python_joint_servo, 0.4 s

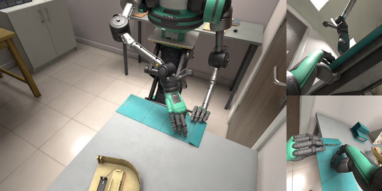R joints 77 -1 -93 65 56 -47 34, 513 189 816, -4 2 -100, 72 69 -2, 35, tips 18 44 122, 21 54 124, 4 135 116, -14 121 116, -31 111 98. L joints 4 16 -14 57 16 78 -1, 488 259 791, 99 -8 7, 7 6 -100, 35, tips 15 -22 124, 21 -71 125, 4 -73 125, -13 -74 122, -27 -74 109. Torso joints 259. Base. Camera 1034 248 1405, -68 -29 -67, -40 92 1
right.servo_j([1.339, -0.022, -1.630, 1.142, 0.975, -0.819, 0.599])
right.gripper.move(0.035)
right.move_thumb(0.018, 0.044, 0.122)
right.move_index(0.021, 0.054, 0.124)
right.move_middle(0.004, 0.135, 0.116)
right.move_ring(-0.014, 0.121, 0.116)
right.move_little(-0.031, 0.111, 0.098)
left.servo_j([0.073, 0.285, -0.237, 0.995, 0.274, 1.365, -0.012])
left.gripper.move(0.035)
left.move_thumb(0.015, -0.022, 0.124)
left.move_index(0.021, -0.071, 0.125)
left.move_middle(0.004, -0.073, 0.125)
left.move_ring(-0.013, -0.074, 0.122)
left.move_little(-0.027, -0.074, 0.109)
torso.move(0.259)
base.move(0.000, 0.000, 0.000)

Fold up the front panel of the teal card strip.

right.servo_j([1.332, -0.027, -1.637, 1.127, 0.974, -0.815, 0.594])
right.gripper.move(0.020)
right.move_thumb(0.018, 0.051, 0.119)
right.move_index(0.021, 0.046, 0.121)
right.move_middle(0.003, 0.135, 0.117)
right.move_ring(-0.014, 0.120, 0.116)
right.move_little(-0.032, 0.112, 0.097)
left.servo_j([0.076, 0.285, -0.237, 0.989, 0.274, 1.365, -0.009])
left.gripper.move(0.025)
left.move_thumb(0.015, -0.026, 0.124)
left.move_index(0.021, -0.068, 0.125)
left.move_middle(0.004, -0.066, 0.125)
left.move_ring(-0.012, -0.072, 0.122)
left.move_little(-0.027, -0.069, 0.109)
